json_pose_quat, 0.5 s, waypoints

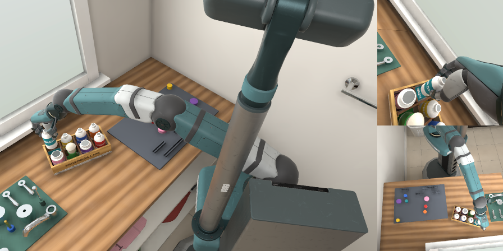R 252 758 130, 0 0 -100, 26 96 0, 33, tips 15 21 124, 24 69 126, 6 69 125. Base. Camera -402 282 1013, 67 -3 -75, 8 -99 11
{"arm": {"position": [0.252, 0.758, 0.130], "rotation": [0.000, 0.133, 0.991, 0.000], "gripper": 0.033, "thumb": [0.015, 0.021, 0.124], "index": [0.024, 0.069, 0.126], "middle": [0.006, 0.069, 0.125]}, "base": [0.000, 0.000, 0.000]}

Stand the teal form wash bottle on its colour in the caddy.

{"arm": {"position": [0.250, 0.756, 0.094], "rotation": [-0.001, 0.137, 0.991, 0.006], "gripper": 0.018, "thumb": [0.016, 0.032, 0.122], "index": [0.023, 0.063, 0.124], "middle": [0.006, 0.065, 0.124]}}
